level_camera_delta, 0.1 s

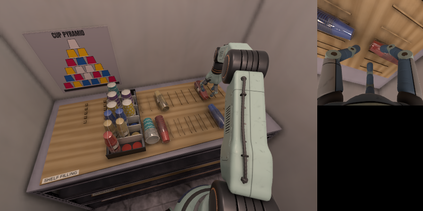R 327 630 674, 0 100 0, -19 0 98, 55, tips 0 -35 146, 30 18 146, -31 17 147. Base. Camera 737, 0 75 66, 100 0 0

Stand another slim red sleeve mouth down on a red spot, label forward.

R500503500500500500501t500499500i500500500m500500500 B500500500
